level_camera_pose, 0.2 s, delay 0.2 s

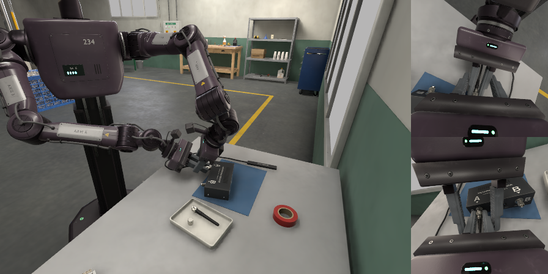R 4 428 629, 89 46 -8, -20 22 -95, 14. L -23 412 631, -41 87 28, 5 -29 96, 48. Camera 457, 1 44 90, 100 -1 0
R501607407589546492480522405014 L494603408459587528505471596048

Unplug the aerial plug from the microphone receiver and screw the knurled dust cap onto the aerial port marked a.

R501607407588546488478516404000 L494603408458587524470461587042
